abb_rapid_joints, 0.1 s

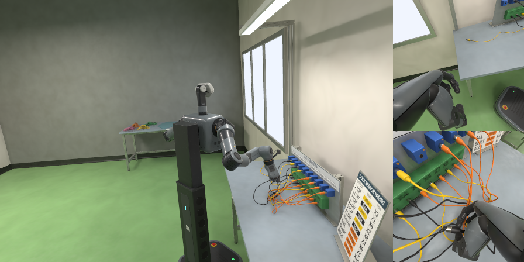R joints -46 50 7 140 32 -81 145, 309 -404 124, 44 38 -82, -36 -76 -54, 1, tips 17 33 107, 25 56 109, 6 45 63, -14 43 56. L joints -20 58 19 120 80 -84 -2, 381 412 195, -38 -16 -91, -89 35 31, 13, tips 18 -26 108, 26 -67 108, 6 -44 75, -13 -41 67. Torso joints 810. Base. Camera -991 -1385 849, 56 80 -22, 80 -59 -9
T_ROB_R: MoveAbsJ [-46.0,50.4,6.6,140.0,32.5,-80.9,145.0], vmax, fine, tool0;
T_ROB_R: g_MoveTo 0.7;
T_ROB_R: Set_thumb [16.8,33.2,107.3];
T_ROB_R: Set_index [24.7,55.9,108.9];
T_ROB_R: Set_middle [5.6,44.7,63.2];
T_ROB_R: Set_ring [-13.6,43.0,56.0];
T_ROB_L: MoveAbsJ [-20.1,58.3,18.8,119.6,80.1,-84.2,-2.1], vmax, fine, tool0;
T_ROB_L: g_MoveTo 12.9;
T_ROB_L: Set_thumb [17.6,-26.0,107.5];
T_ROB_L: Set_index [25.8,-66.8,108.5];
T_ROB_L: Set_middle [5.6,-44.0,74.9];
T_ROB_L: Set_ring [-13.1,-40.7,67.0];
Set_torso [810.2];
Set_base [0.0,0.0,0.0];

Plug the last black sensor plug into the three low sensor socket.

T_ROB_R: MoveAbsJ [-47.5,48.7,18.8,140.7,42.5,-85.8,145.8], vmax, fine, tool0;
T_ROB_R: g_MoveTo 0.0;
T_ROB_R: Set_thumb [20.1,44.6,102.3];
T_ROB_R: Set_index [23.7,45.4,102.4];
T_ROB_R: Set_middle [5.6,44.8,63.6];
T_ROB_R: Set_ring [-13.4,42.5,56.5];
T_ROB_L: g_MoveTo 13.1;
T_ROB_L: Set_thumb [17.5,-26.0,107.1];
T_ROB_L: Set_index [26.0,-67.2,108.5];
T_ROB_L: Set_middle [5.6,-43.4,74.3];
T_ROB_L: Set_ring [-13.3,-40.1,66.5];
